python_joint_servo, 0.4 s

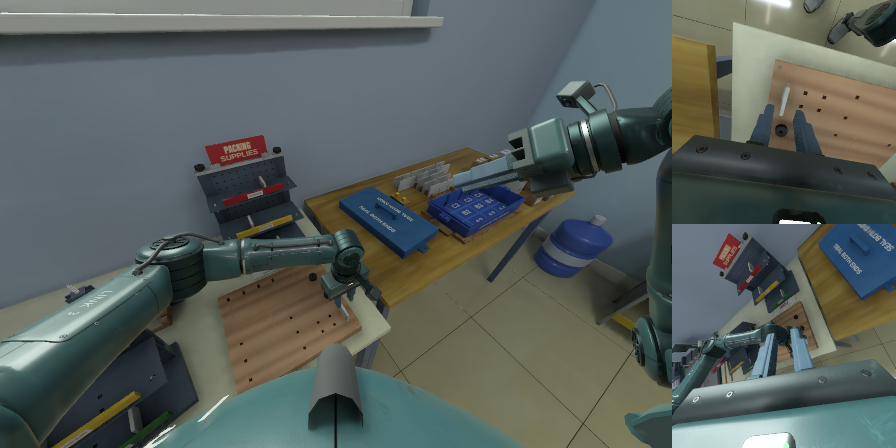R joints 42 45 0 125 86 -98 39, 426 -209 449, 46 61 -64, 35 -79 -50, 20. L joints 65 8 -93 79 67 -79 -76, 431 -22 80, 0 0 -100, -50 86 0, 28. Torso joints 495. Base. Head 0 42. Camera 113 0 641, 74 0 -67, 0 -100 0
right.servo_j([0.725, 0.780, -0.003, 2.187, 1.505, -1.710, 0.687])
right.gripper.move(0.020)
left.servo_j([1.141, 0.144, -1.626, 1.380, 1.170, -1.386, -1.330])
left.gripper.move(0.028)
torso.move(0.495)
base.move(0.000, 0.000, 0.000)
head.move(-0.001, 0.733)

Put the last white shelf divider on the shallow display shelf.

left.servo_j([1.071, 0.111, -1.657, 1.271, 1.124, -1.307, -1.373])
